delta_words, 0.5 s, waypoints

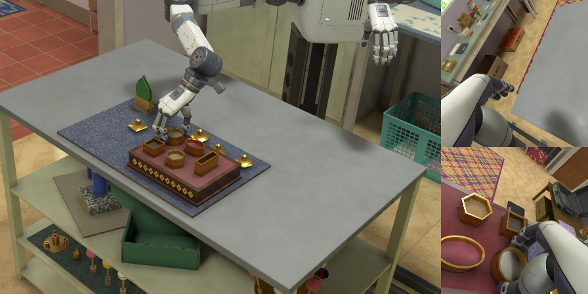R -61 1007 1592, 0 100 0, -83 0 -55, 47, tips 15 14 124, 24 76 126, 6 76 125, -10 43 56, -22 42 51. L 494 797 1767, 0 100 0, -17 0 99, 96, tips 15 12 123, 21 -106 124, 4 -106 125, -13 -107 122, -28 -104 102. Base. Camera 1087, 4 55 84, 100 -7 0

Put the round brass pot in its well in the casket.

R up 6 open 7t500495500i500505500m500505500r500500500l500500500 L right 0
